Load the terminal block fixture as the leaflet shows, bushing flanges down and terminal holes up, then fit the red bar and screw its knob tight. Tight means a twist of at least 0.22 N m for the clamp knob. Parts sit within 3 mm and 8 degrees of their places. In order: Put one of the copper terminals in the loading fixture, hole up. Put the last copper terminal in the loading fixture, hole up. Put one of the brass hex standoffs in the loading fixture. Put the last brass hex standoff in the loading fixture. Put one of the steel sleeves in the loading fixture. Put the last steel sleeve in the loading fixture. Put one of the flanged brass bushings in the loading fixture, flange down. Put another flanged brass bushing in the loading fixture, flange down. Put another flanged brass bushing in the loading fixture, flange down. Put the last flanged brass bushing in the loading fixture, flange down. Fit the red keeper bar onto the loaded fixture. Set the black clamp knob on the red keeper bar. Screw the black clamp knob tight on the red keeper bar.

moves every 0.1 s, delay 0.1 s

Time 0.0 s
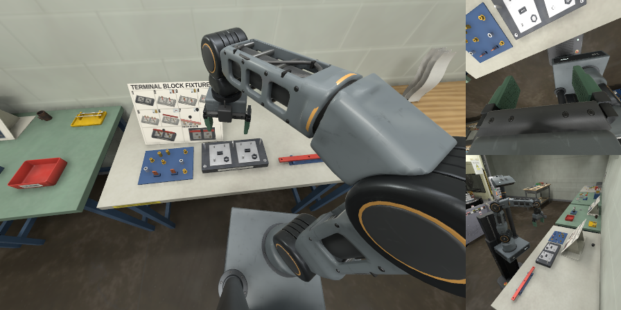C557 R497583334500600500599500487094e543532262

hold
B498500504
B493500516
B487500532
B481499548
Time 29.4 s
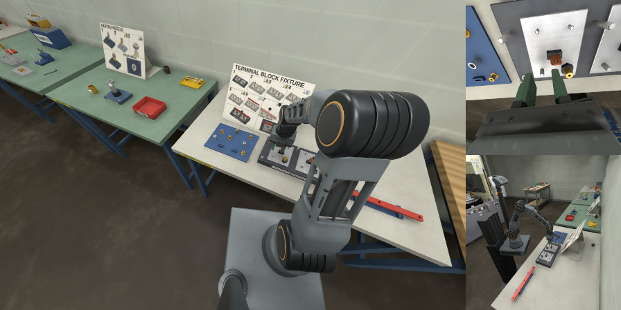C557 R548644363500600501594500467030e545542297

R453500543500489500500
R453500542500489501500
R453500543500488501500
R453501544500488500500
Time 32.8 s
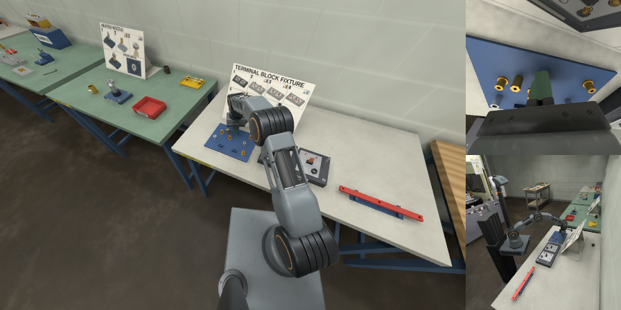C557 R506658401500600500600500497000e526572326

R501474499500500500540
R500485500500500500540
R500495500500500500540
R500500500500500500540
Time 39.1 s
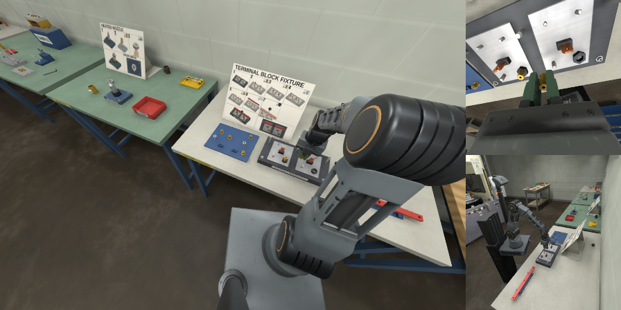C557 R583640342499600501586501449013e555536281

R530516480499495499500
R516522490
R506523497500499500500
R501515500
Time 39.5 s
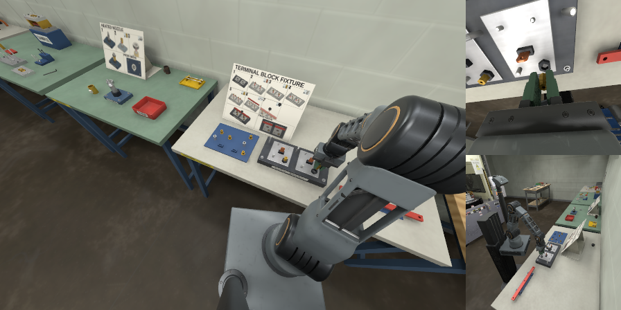C557 R593647334500600500589500454013e561538284

hold
hold
hold
hold
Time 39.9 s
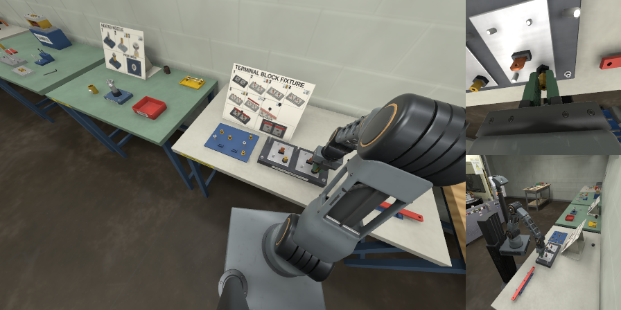C557 R593650334500600501589501455013e561538285

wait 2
R500501501
R501503501
R501504502
R501504501
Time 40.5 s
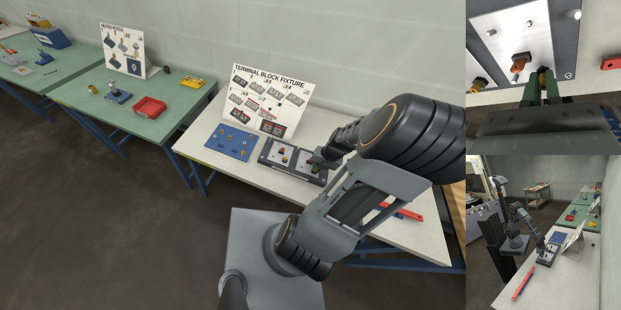C557 R594651335500600501589501455013e562539286

R500505500
R500505500
R500505500
R500505500
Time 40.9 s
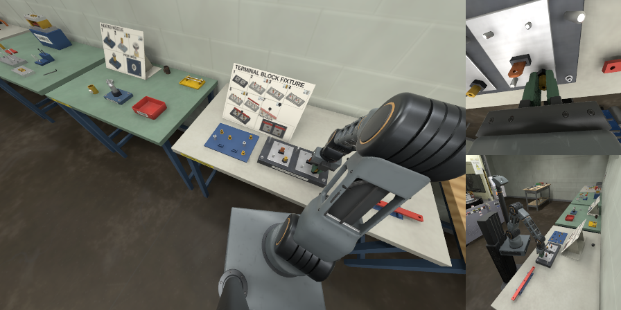C557 R593653335499600501589501455013e562539287

R500504500
hold
hold
R500500500
hold
hold
hold
R500500500500500500517
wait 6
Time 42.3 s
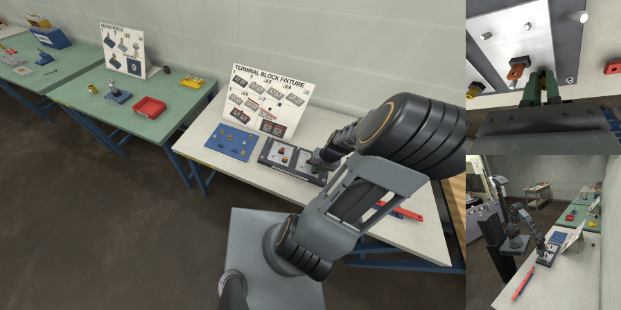C557 R594654335500600501589501455017e563540288

hold
hold
hold
R500495500
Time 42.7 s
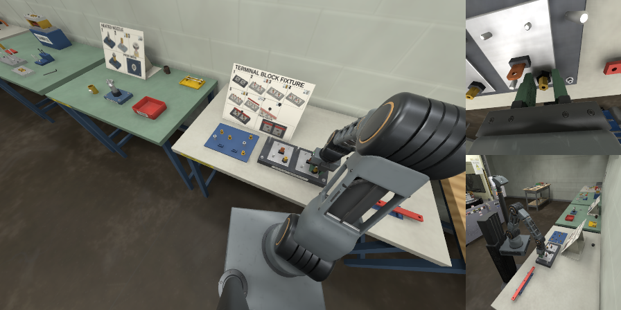C557 R594654335500600501589501455030e563540288

R498484501
R490476505
R473477515
R458485524
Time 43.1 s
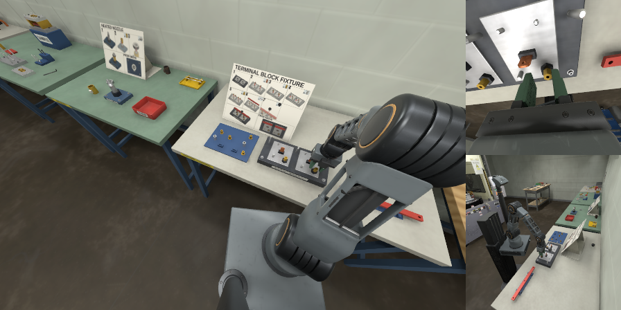C556 R588645338500600501589501455030e558537284

R449493528
R445498529500500500500
R444500530
R444501531
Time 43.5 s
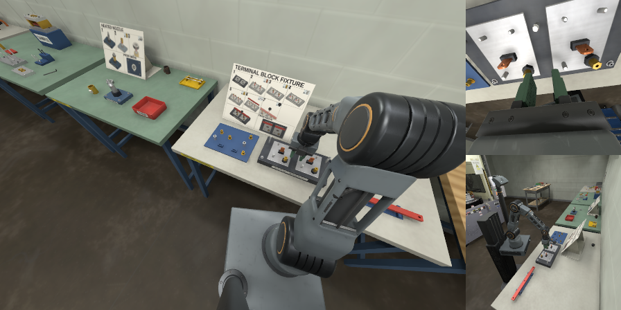C557 R566643350500600500589500455030e551538288

R445501530
R444500530
R444500530
R444501531
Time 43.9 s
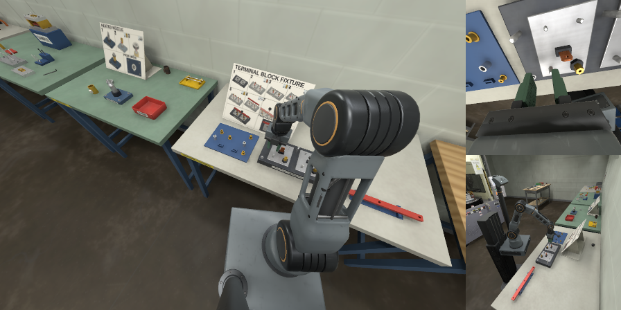C557 R543643364500600500589500455030e544541296

R444501531
R447504529
R456512524
R468520517
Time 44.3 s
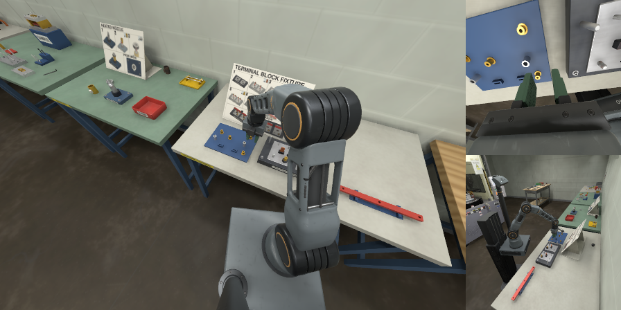C557 R521645376500600500589500455030e535548306

R482525510
R493523504
R499512501
R500503500
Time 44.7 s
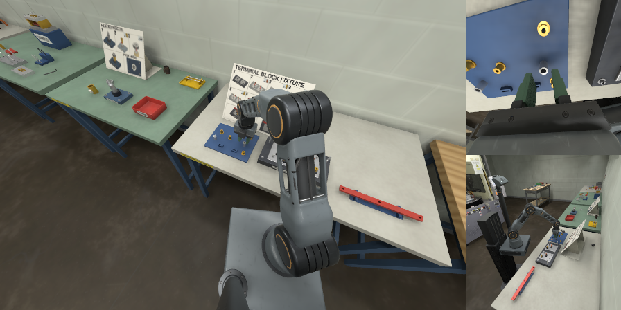C557 R516654378500600500589500455030e532553312

R500500500
hold
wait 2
R501510501
R501520501
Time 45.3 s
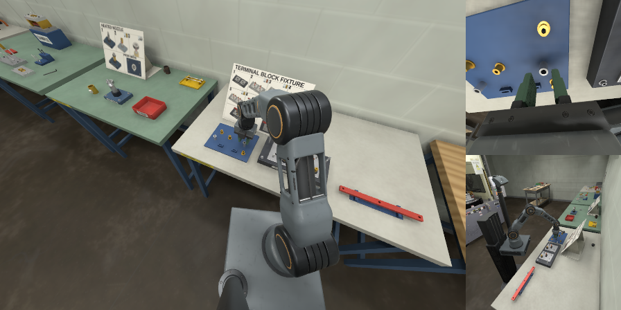C557 R516654378500600501589501455030e532553312

R501523501
R500519500
R500511500
R500504500
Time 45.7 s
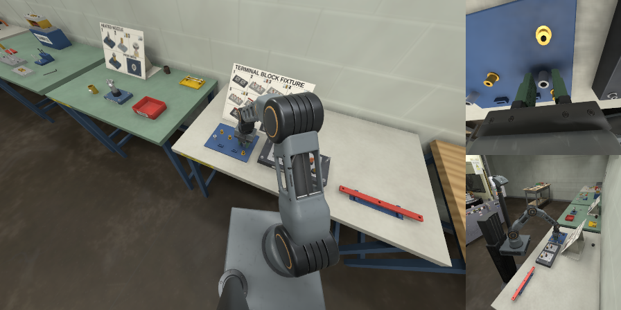C557 R517663378500600500589500455030e531557316

hold
R500500500500500500470
R500500500
hold
hold
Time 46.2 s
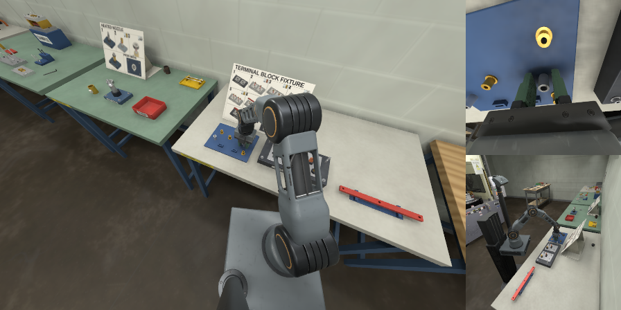C557 R517663378500600501589501455029e531557316

hold
hold
hold
hold
R500487500
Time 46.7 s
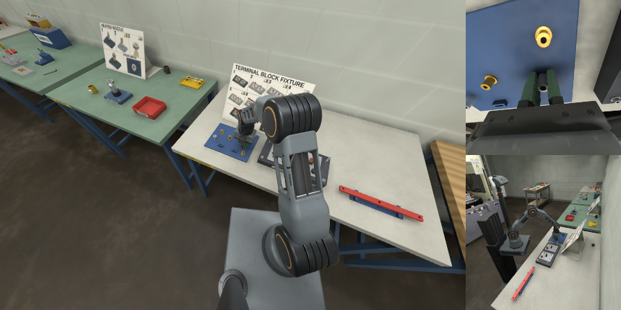C557 R517663378500600501589501455016e531557316

R501472499
R506457496
R514451491
R529462481
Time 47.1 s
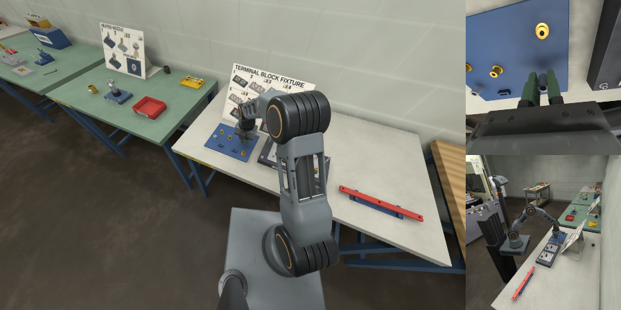C557 R518650377500600501589501455016e534549307

R543480472
R552492467
R552499467
R546504470
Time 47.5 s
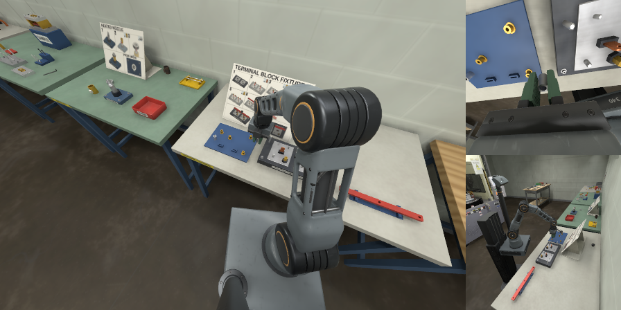C557 R536642365499600501589501455016e543541295

R539509475
R525516484
R511520493
R503514498
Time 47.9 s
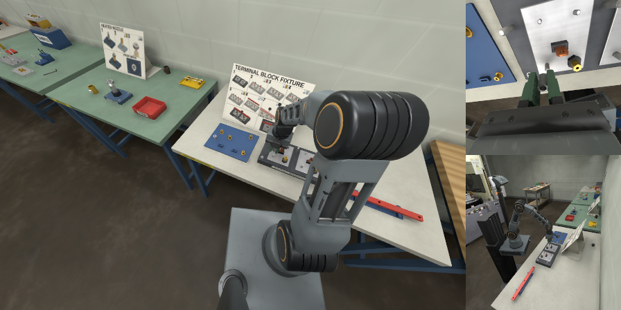C556 R550646356499600501589501455016e546540294

hold
hold
hold
hold
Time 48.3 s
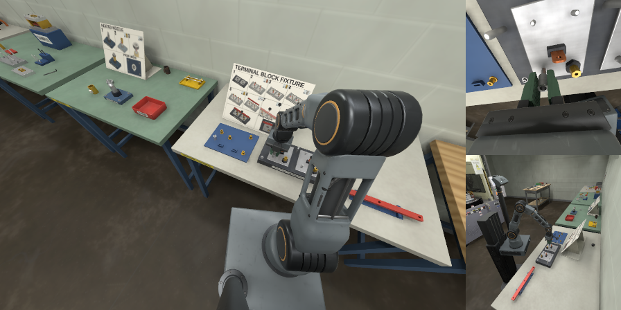C557 R550649356500600501589500455016e547540294

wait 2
R499501500
R499503499
R499505498
R500505498
R500505499
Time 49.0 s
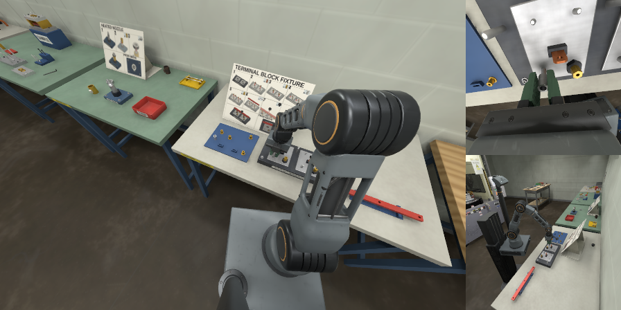C557 R550650355500600501589500455016e547540295

R500505500
R500505500
R500505500
R500505500
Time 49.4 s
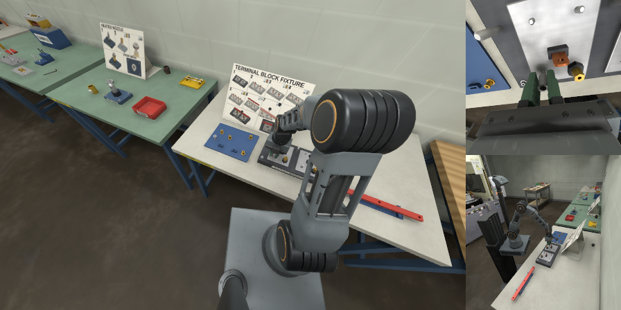C557 R550652355500600501589500455016e547541296

R500505500
R500505500
R500505500
R500504501
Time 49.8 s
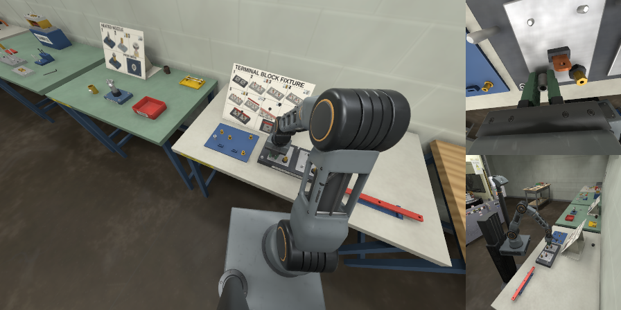C557 R550655355500600501589500455016e547542298

hold
hold
R500501500500500500515
R500501500500500500514
hold
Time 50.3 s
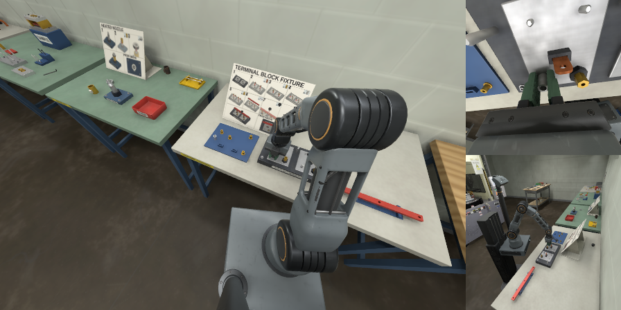C557 R550655355500600501589500455016e547542298

hold
hold
hold
R500498500
R499487501
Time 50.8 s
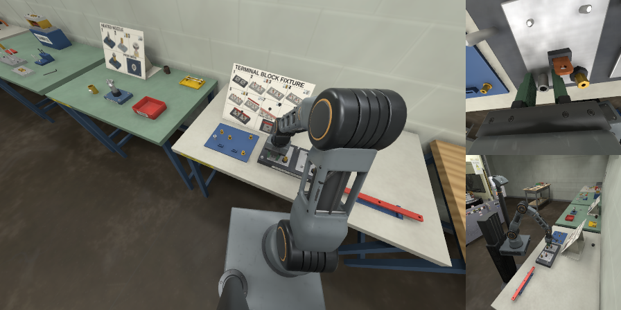C557 R550655355500600500589500455030e547542298

R497474502
R480471509
R461477518
R447487525
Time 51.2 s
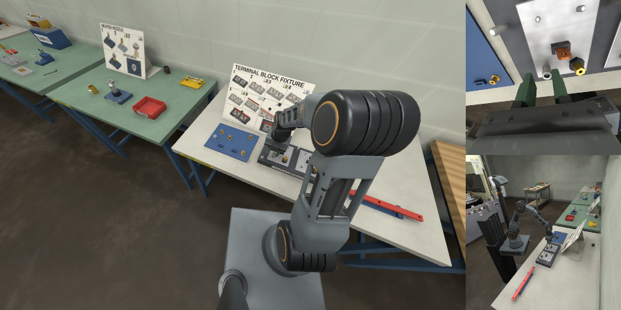C556 R544646358500600501589501455030e543540294

R442496528
R440499529
R440500529
R440500529
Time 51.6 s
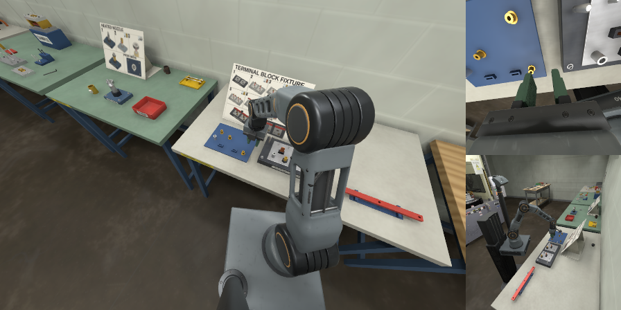C557 R520643370500600500589500455030e534546303

R440501528
R440501529
R441501529
R447508526
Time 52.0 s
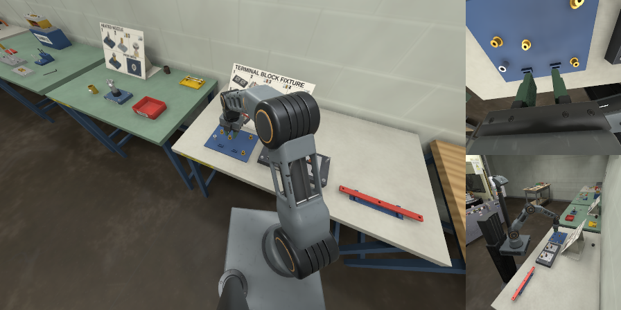C557 R494643383500600500589500455030e521558314

R456517521
R473524513
R488526506
R498517502
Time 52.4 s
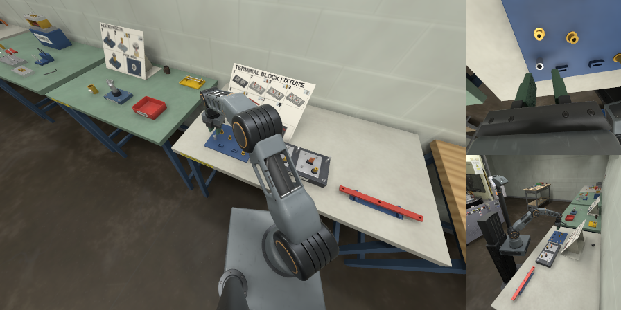C557 R478651390500600500589500455030e514571320

R500506501
hold
hold
hold
R500510500
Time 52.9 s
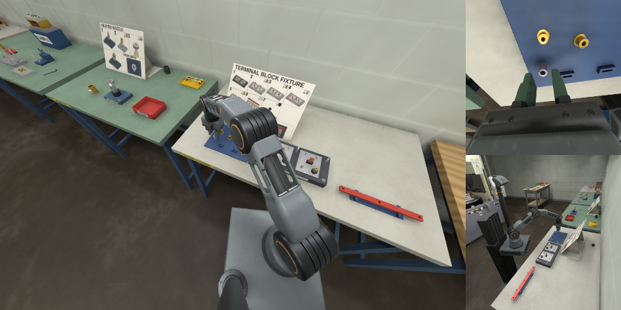C557 R478654391500600500589500455030e514571320

R499520500
R499524500
R499520500
R500512500
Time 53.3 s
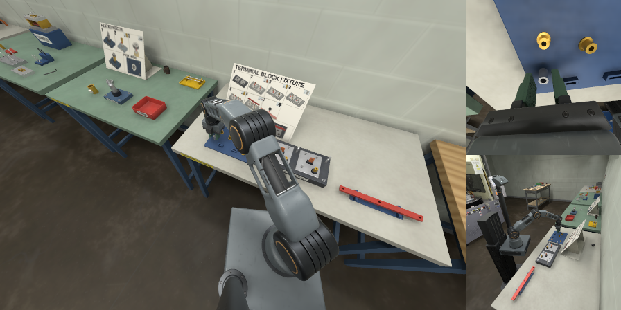C557 R478662391500600500589500455030e513575322

hold
hold
R500499500500500500470
hold
hold
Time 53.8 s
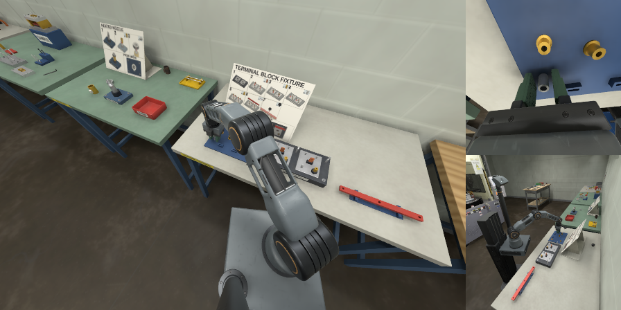C557 R478664391500600500589500455030e512576323

hold
hold
hold
hold
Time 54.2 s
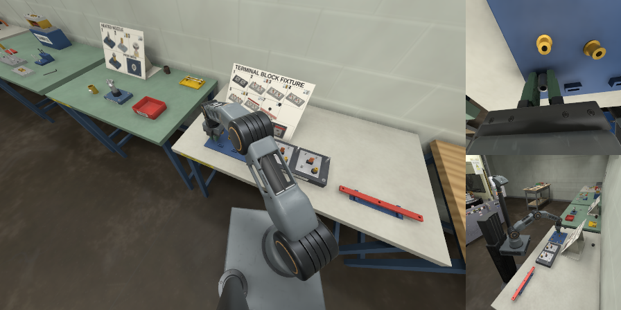C557 R478664391500600500589500455016e512576323

hold
R501486500
R502470499
R508455496
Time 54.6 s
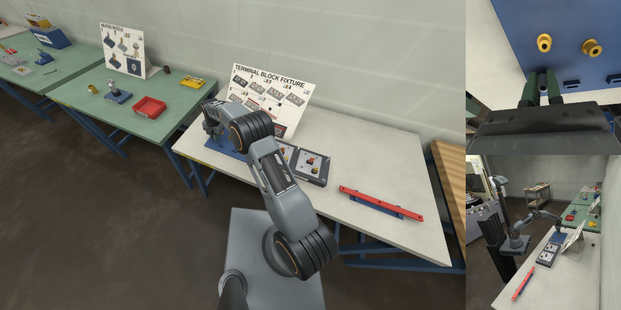C557 R478657391500600500589501455016e513573321

R517450492
R534462484
R550480476
R559494472
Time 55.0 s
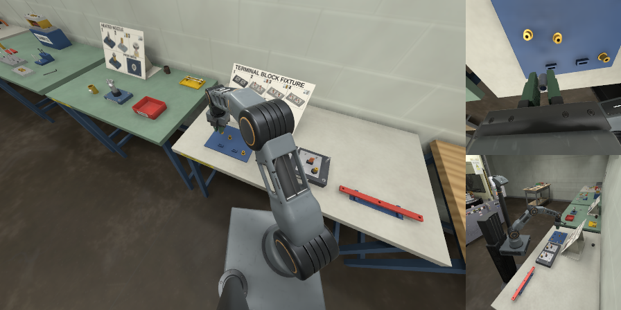C557 R491642384499600501589501455016e522557313

R560498472
R560500472
R560500471
R559501472
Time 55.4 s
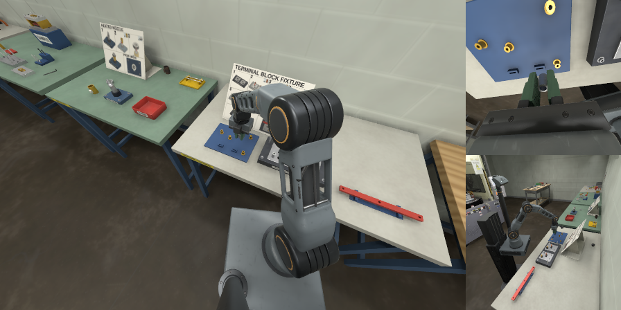C557 R516642372499600501589501455016e534545302

R560501472
R560501472
R561500471
R561500471
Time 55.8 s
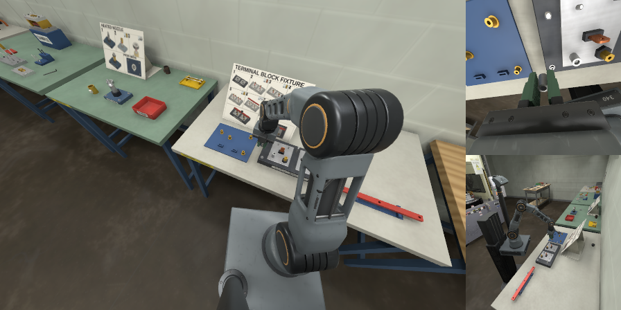C557 R542642359499600501589501455016e544539292

R561500471
R560501472
R559501472
R554503475
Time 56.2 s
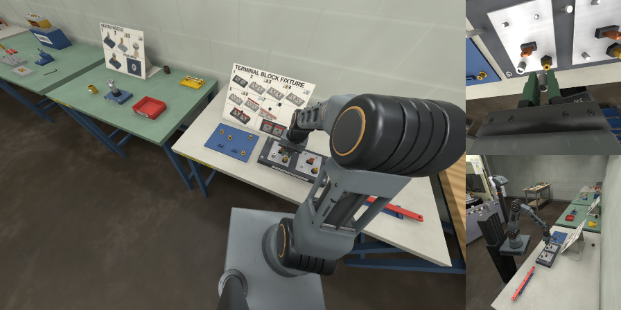C557 R567642347499600501589501455016e551536284

R547507479
R529515487
R514521494
R504515498
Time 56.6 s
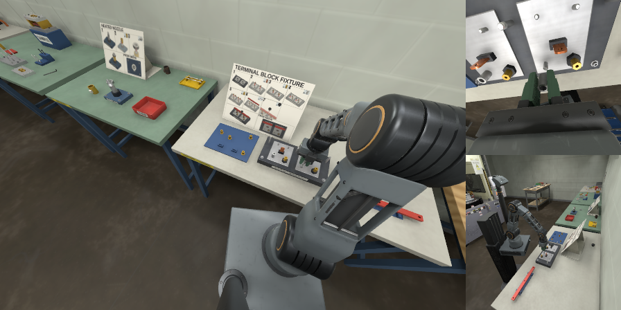C557 R580647340500600500589501455016e556537285

R501505500
hold
hold
hold
hold
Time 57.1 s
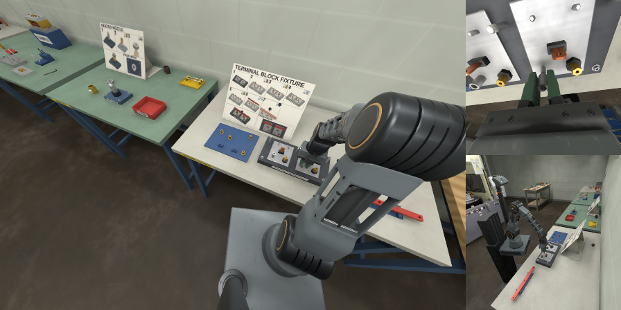C557 R580649340500600500589500455016e556537286

hold
R501501501
R501503502
R501504502
R501505501
R500505500
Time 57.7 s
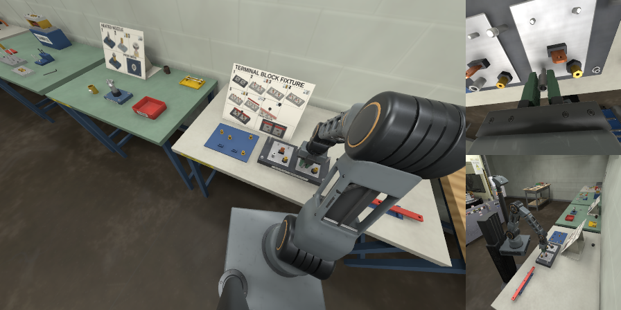C557 R581650341500600500589500455016e557538287

R500505499
R500506500
R500506501
R500505501
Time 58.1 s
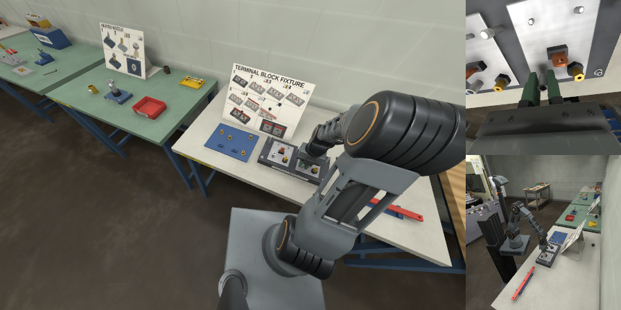C557 R581652340500600500589500455016e558539289

R501505501
R501505501
R501505501
R500504501
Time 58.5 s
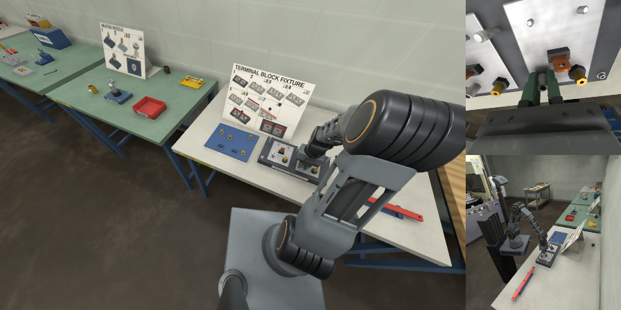C557 R581655340500600500589500455016e558540291

hold
hold
R500500500
hold
hold
hold
R500500500500500500515
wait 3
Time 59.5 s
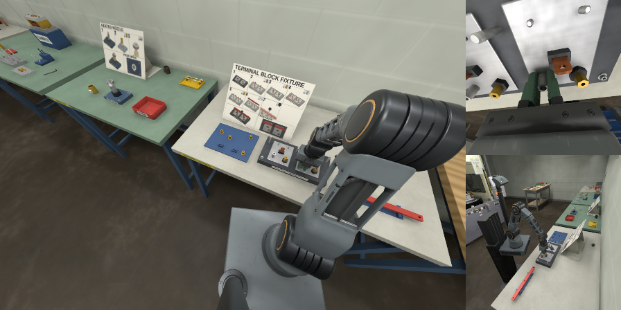C557 R581655340500600500589500455016e558540291

hold
hold
R500495500
R500484501
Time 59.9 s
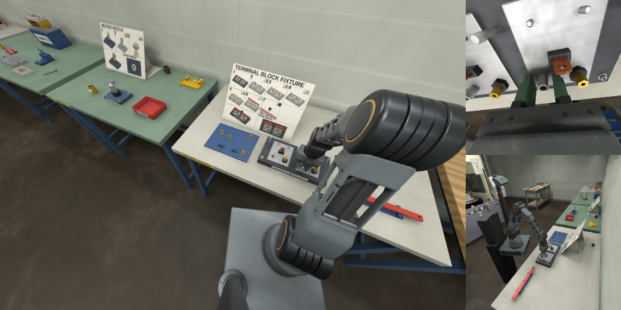C557 R581655340500600500589500455031e558539290

R494475506
R480473518
R467479530
R458489539
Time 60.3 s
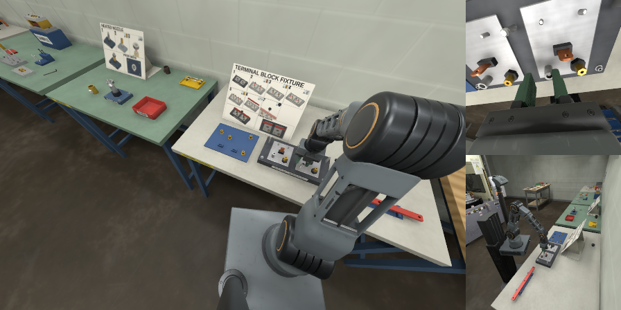C556 R575645346500600501589500455031e553538287

R454498541
R454501542
R453500543
R453500542
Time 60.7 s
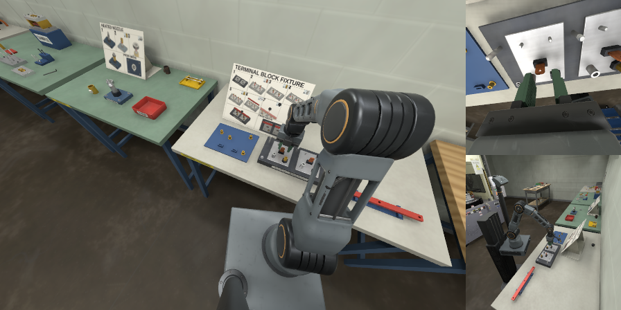C557 R556643364500600500589500455031e548542298

R453501542
R453501542
R456504540
R463513534
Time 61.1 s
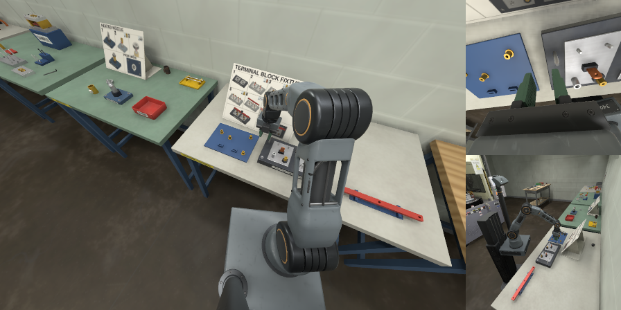C557 R536643382500600500589500455031e540551311

R473521525
R485525514
R495522505
R499513501
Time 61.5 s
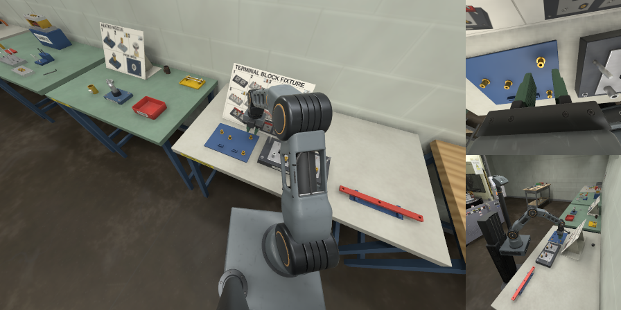C557 R527652391500600500589500455031e536559318

hold
hold
hold
hold
R500511501
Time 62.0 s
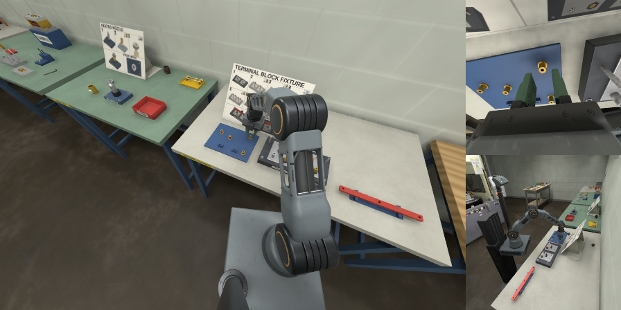C557 R527654391500600500589500455031e536559319

R500521502
R500525502
R500520501
R500511500
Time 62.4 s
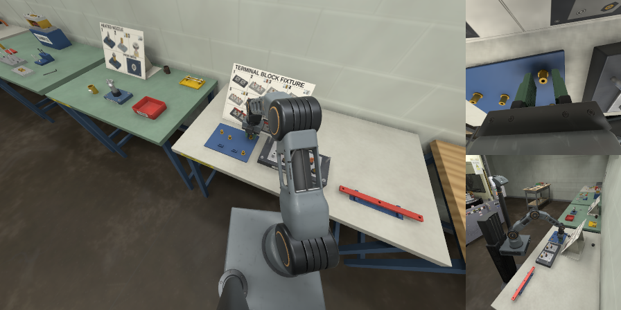C557 R527663391500600500589500455031e536564322

hold
R500500500
R500500500500500500469
hold
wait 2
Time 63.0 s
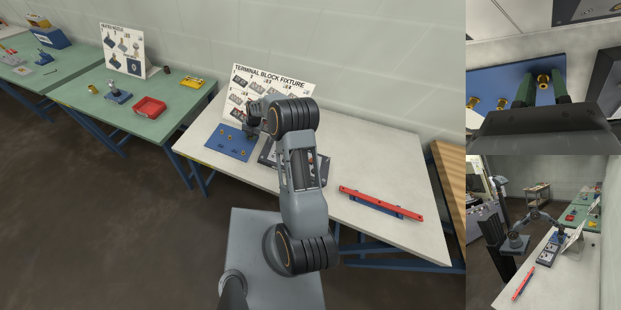C557 R526664391500600500589500455026e536564323

hold
hold
hold
hold
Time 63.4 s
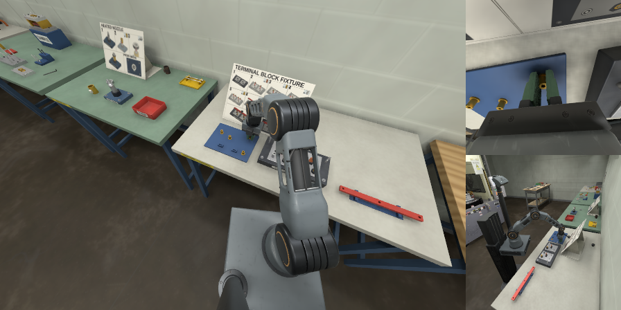C557 R526664391500600500589500455013e536564323

R500487500
R501472499
R506457496
R514453492
